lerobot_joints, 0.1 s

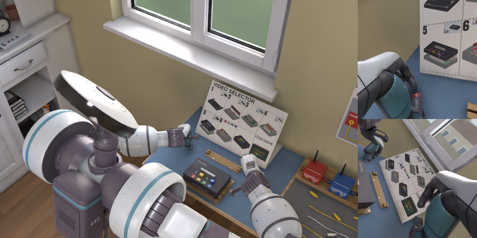R joints 42 72 -54 127 17 -32 33, 597 -249 195, 47 -2 -88, 67 65 35, 10, tips 24 37 133, 26 80 136, 9 54 93. L joints 40 32 -51 100 -4 -77 98, 708 154 12, 27 -16 -95, -76 -65 -10, 11, tips 24 -36 133, 26 -80 135, 9 -55 93. Torso joints 535. Base. Camera -398 -633 1549, 56 43 -71, 60 -80 -1
{"right_j1.pos": 42.2, "right_j2.pos": 71.9, "right_j3.pos": -53.6, "right_j4.pos": 127.2, "right_j5.pos": 16.7, "right_j6.pos": -31.9, "right_j7.pos": 32.7, "right_grip.pos": 8, "right_thumb_x.pos": 24.3, "right_thumb_y.pos": 37.0, "right_thumb_z.pos": 133.1, "right_index_x.pos": 26.1, "right_index_y.pos": 79.8, "right_index_z.pos": 135.5, "right_middle_x.pos": 8.8, "right_middle_y.pos": 54.5, "right_middle_z.pos": 92.6, "left_j1.pos": 40.4, "left_j2.pos": 32.2, "left_j3.pos": -51.3, "left_j4.pos": 99.8, "left_j5.pos": -3.7, "left_j6.pos": -76.5, "left_j7.pos": 98.1, "left_grip.pos": 9, "left_thumb_x.pos": 24.1, "left_thumb_y.pos": -36.1, "left_thumb_z.pos": 133.1, "left_index_x.pos": 26.1, "left_index_y.pos": -80.3, "left_index_z.pos": 135.0, "left_middle_x.pos": 8.6, "left_middle_y.pos": -54.8, "left_middle_z.pos": 93.1, "t1.pos": 534.6, "forward.pos": 0.0, "left.pos": 0.0, "turn_left.pos": 0.0}

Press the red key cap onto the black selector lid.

{"right_j1.pos": 42.2, "right_j2.pos": 71.9, "right_j3.pos": -53.6, "right_j4.pos": 127.2, "right_j5.pos": 16.7, "right_j6.pos": -31.9, "right_j7.pos": 32.7, "right_grip.pos": 8, "right_thumb_x.pos": 24.2, "right_thumb_y.pos": 37.0, "right_thumb_z.pos": 133.0, "right_index_x.pos": 26.1, "right_index_y.pos": 79.8, "right_index_z.pos": 135.5, "right_middle_x.pos": 8.8, "right_middle_y.pos": 54.5, "right_middle_z.pos": 92.7, "left_j1.pos": 39.8, "left_j2.pos": 31.7, "left_j3.pos": -51.4, "left_j4.pos": 98.9, "left_j5.pos": -4.7, "left_j6.pos": -76.1, "left_j7.pos": 98.8, "left_grip.pos": 9, "left_thumb_x.pos": 24.0, "left_thumb_y.pos": -36.6, "left_thumb_z.pos": 132.8, "left_index_x.pos": 26.1, "left_index_y.pos": -79.9, "left_index_z.pos": 134.8, "left_middle_x.pos": 8.6, "left_middle_y.pos": -54.9, "left_middle_z.pos": 93.1, "t1.pos": 534.6, "forward.pos": 0.1, "left.pos": 0.0, "turn_left.pos": 0.0}
